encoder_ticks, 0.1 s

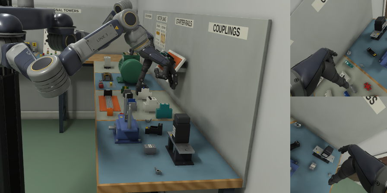R joints 33 86 -60 85 65 -87 26, 580 -122 282, 0 0 -100, 94 33 0, 96, tips 15 -12 123, 24 105 124, 6 106 125, -10 41 67, -21 39 60. L joints 70 90 -51 108 80 -97 33, 451 305 324, 0 0 -100, -100 0 0, 72, tips 15 12 123, 16 -105 124, 6 -44 77, -10 -39 70, -22 -38 62. Torso joints 550. Base. Camera 730 -1155 529, -17 95 -27, 98 19 5
2418,3027,1367,3018,2787,1062,2343,96,15,-12,123,24,105,124,6,106,125,-10,41,67,-21,39,60,2847,3069,1465,3275,2953,947,2422,72,15,12,123,16,-105,124,6,-44,77,-10,-39,70,-22,-38,62,550,0,0,2048

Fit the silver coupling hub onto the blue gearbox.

2418,3027,1367,3017,2787,1063,2342,96,15,-12,123,24,106,124,5,106,125,-10,41,66,-21,39,60,2834,3064,1440,3275,2920,954,2456,61,15,3,124,16,-96,125,6,-43,75,-10,-40,66,-21,-39,60,550,0,0,2048
